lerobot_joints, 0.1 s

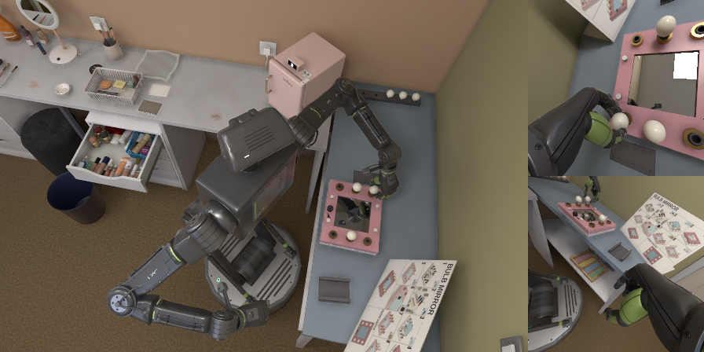R joints -40 57 21 135 86 -62 -25, 236 -244 119, -18 20 -96, 65 76 3, 26, tips 15 18 124, 15 75 126, 6 43 74, -10 40 66, -21 39 59. L joints -21 77 5 113 71 -65 0, 325 416 90, -34 14 -93, -86 35 37, 29, tips 16 -25 124, 24 -69 125, 6 -69 125, -9 -41 57, -21 -41 52. Torso joints 442. Base. Camera 406 -414 1441, -31 38 -87, 78 62 0
{"right_j1.pos": -40.2, "right_j2.pos": 56.6, "right_j3.pos": 21.4, "right_j4.pos": 135.1, "right_j5.pos": 85.7, "right_j6.pos": -62.0, "right_j7.pos": -24.5, "right_grip.pos": 28, "right_thumb_x.pos": 14.8, "right_thumb_y.pos": 17.9, "right_thumb_z.pos": 124.3, "right_index_x.pos": 15.0, "right_index_y.pos": 75.4, "right_index_z.pos": 125.7, "right_middle_x.pos": 6.4, "right_middle_y.pos": 43.3, "right_middle_z.pos": 74.0, "right_ring_x.pos": -9.9, "right_ring_y.pos": 39.7, "right_ring_z.pos": 65.7, "right_little_x.pos": -21.0, "right_little_y.pos": 39.2, "right_little_z.pos": 59.4, "left_j1.pos": -21.2, "left_j2.pos": 76.6, "left_j3.pos": 5.1, "left_j4.pos": 113.4, "left_j5.pos": 71.4, "left_j6.pos": -64.7, "left_j7.pos": 0.1, "left_grip.pos": 30, "left_thumb_x.pos": 15.6, "left_thumb_y.pos": -24.9, "left_thumb_z.pos": 124.2, "left_index_x.pos": 23.5, "left_index_y.pos": -68.6, "left_index_z.pos": 125.0, "left_middle_x.pos": 5.8, "left_middle_y.pos": -68.6, "left_middle_z.pos": 124.9, "left_ring_x.pos": -9.5, "left_ring_y.pos": -40.8, "left_ring_z.pos": 57.2, "left_little_x.pos": -21.3, "left_little_y.pos": -40.6, "left_little_z.pos": 52.4, "t1.pos": 442.1, "forward.pos": 0.0, "left.pos": 0.0, "turn_left.pos": 0.0}

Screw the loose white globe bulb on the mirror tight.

{"right_j1.pos": -40.2, "right_j2.pos": 56.6, "right_j3.pos": 21.4, "right_j4.pos": 135.1, "right_j5.pos": 85.8, "right_j6.pos": -62.0, "right_j7.pos": -24.5, "right_grip.pos": 27, "right_thumb_x.pos": 14.8, "right_thumb_y.pos": 17.5, "right_thumb_z.pos": 124.3, "right_index_x.pos": 15.0, "right_index_y.pos": 75.1, "right_index_z.pos": 125.7, "right_middle_x.pos": 6.4, "right_middle_y.pos": 43.4, "right_middle_z.pos": 74.2, "right_ring_x.pos": -9.9, "right_ring_y.pos": 39.8, "right_ring_z.pos": 65.8, "right_little_x.pos": -21.6, "right_little_y.pos": 39.2, "right_little_z.pos": 59.0, "left_j1.pos": -13.1, "left_j2.pos": 77.5, "left_j3.pos": -2.8, "left_j4.pos": 110.4, "left_j5.pos": 80.4, "left_j6.pos": -65.9, "left_j7.pos": -29.1, "left_grip.pos": 14, "left_thumb_x.pos": 15.9, "left_thumb_y.pos": -43.4, "left_thumb_z.pos": 119.4, "left_index_x.pos": 22.5, "left_index_y.pos": -60.2, "left_index_z.pos": 123.0, "left_middle_x.pos": 5.8, "left_middle_y.pos": -60.1, "left_middle_z.pos": 122.7, "left_ring_x.pos": -10.0, "left_ring_y.pos": -41.3, "left_ring_z.pos": 56.6, "left_little_x.pos": -20.9, "left_little_y.pos": -40.6, "left_little_z.pos": 52.4, "t1.pos": 442.0, "forward.pos": -0.1, "left.pos": 0.0, "turn_left.pos": 0.0}
